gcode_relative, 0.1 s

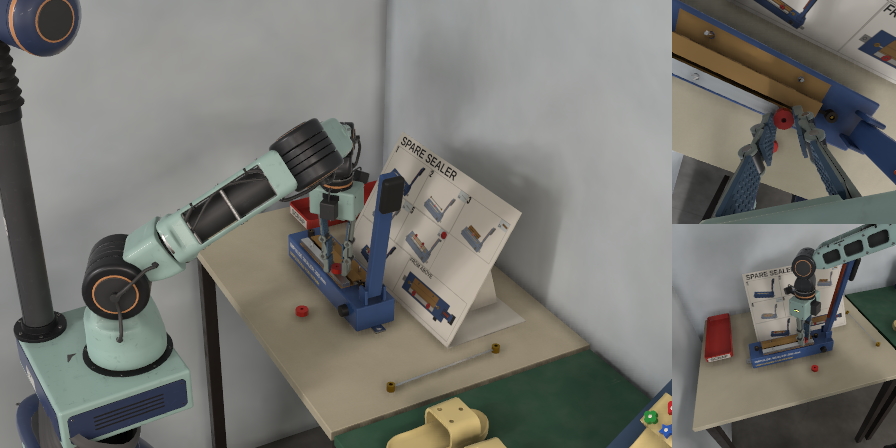R 528 157 894, 1 0 -100, 61 -79 0, 25. Camera -348 -1347 1979, 44 75 -50, 87 -50 0

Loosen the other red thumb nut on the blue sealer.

G91 G1 X0.0 Y0.0 Z0.0 A0.0 B0.0 C0.0 S0.2
